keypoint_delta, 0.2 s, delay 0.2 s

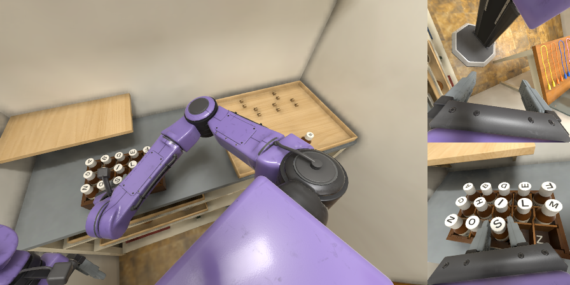R -321 553 220, -40 62 68, 86 -1 51, 37. L -275 476 -75, 35 86 -37, -18 -32 -93, 94. Base. Head -44 55. Camera 642, 0 82 57, 100 0 0

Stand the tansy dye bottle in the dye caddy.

R501478500499500500499500500 L500500500 B500500500
